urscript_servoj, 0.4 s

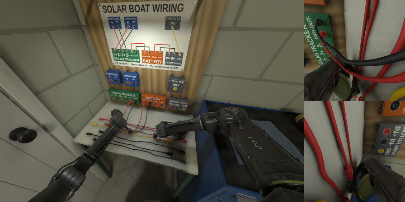R joints 78 19 -118 89 40 -107 79, 478 -234 3, -20 -75 -63, 96 -26 0, 2, tips 18 34 105, 18 59 108, 6 44 66, -10 41 58, -21 40 53. L joints 32 18 -36 80 -22 -68 2, 616 272 4, 23 75 -62, -96 29 0, 3, tips 16 -32 106, 20 -56 108, 6 -44 72, -10 -40 64, -21 -39 57. Torso joints 405. Base. Head -2 39. Camera 106 -3 585, 78 -3 -63, -3 -100 0
servoj([1.3658, 0.3324, -2.0542, 1.5584, 0.6966, -1.8656, 1.3781]) # right
rq_move(250) # right
set_thumb([0.018, 0.034, 0.105]) # right
set_index([0.018, 0.059, 0.108]) # right
set_middle([0.006, 0.044, 0.066]) # right
set_ring([-0.010, 0.041, 0.058]) # right
set_little([-0.021, 0.040, 0.053]) # right
servoj([0.5628, 0.3072, -0.6243, 1.3998, -0.3768, -1.1952, 0.0322]) # left
rq_move(246) # left
set_thumb([0.016, -0.032, 0.106]) # left
set_index([0.020, -0.056, 0.108]) # left
set_middle([0.006, -0.044, 0.072]) # left
set_ring([-0.010, -0.040, 0.064]) # left
set_little([-0.021, -0.039, 0.057]) # left
set_torso([0.405])
set_base([0.000, 0.000, 0.0000])
set_head([-0.0336, 0.6818])

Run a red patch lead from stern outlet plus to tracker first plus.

servoj([1.3613, 0.3301, -2.0562, 1.5532, 0.6997, -1.8604, 1.3741]) # right
rq_move(255) # right
set_thumb([0.018, 0.041, 0.102]) # right
set_index([0.020, 0.050, 0.103]) # right
set_middle([0.006, 0.044, 0.063]) # right
set_ring([-0.010, 0.042, 0.056]) # right
set_little([-0.021, 0.041, 0.052]) # right
servoj([0.5574, 0.3056, -0.6289, 1.3829, -0.3775, -1.1859, 0.0399]) # left
rq_move(255) # left
set_thumb([0.018, -0.039, 0.102]) # left
set_index([0.021, -0.044, 0.102]) # left
set_middle([0.006, -0.044, 0.068]) # left
set_ring([-0.010, -0.040, 0.059]) # left
set_little([-0.021, -0.040, 0.055]) # left
set_base([0.000, 0.000, -0.0004])
set_head([-0.0325, 0.6807])
